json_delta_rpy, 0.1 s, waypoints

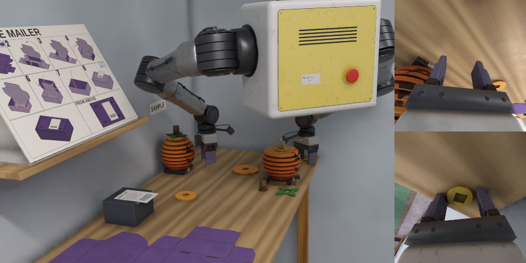R 542 -315 13, 0 0 -100, 98 18 0, 64. L 549 104 73, 0 -1 -100, -100 6 0, 54. Base. Camera -1031 609 592, 93 -27 -24, -29 -95 -5

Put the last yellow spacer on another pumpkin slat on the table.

{"right": {"position": {"x": -0.3, "y": 0.0, "z": 0.8}, "grip": 0.50}, "left": {"position": {"x": 0.3, "y": -0.1, "z": 0.1}}, "base": {"forward": 0.1, "left": -0.1, "turn_left": 0.0}}
